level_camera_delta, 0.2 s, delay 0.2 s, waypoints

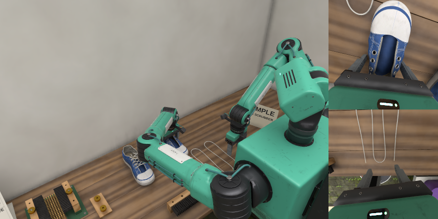R 310 933 939, 0 100 -1, 71 1 70, 67. L -3 1046 1107, 0 100 0, -76 0 -65, 96. Base. Camera 1073, -2 59 81, 100 3 0

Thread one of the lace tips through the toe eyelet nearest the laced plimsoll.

R500500500500500500500 L500403500500500500505 B500500500
